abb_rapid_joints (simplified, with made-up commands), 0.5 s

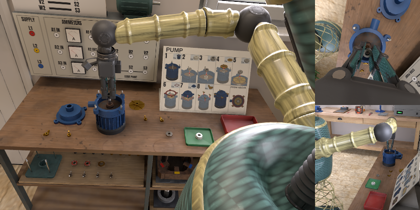R joints 109 17 78 95 108 82 2, 709 116 175, 0 0 -100, 95 -30 0, 21. Torso joints 555. Base. Camera -17 257 693, 71 -35 -62, -38 -92 7
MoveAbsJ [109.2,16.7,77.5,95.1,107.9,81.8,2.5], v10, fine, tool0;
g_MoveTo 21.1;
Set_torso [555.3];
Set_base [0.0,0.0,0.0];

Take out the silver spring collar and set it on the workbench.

MoveAbsJ [110.6,17.5,78.2,95.8,109.1,82.9,2.7], v50, fine, tool0;
g_MoveTo 0.2;
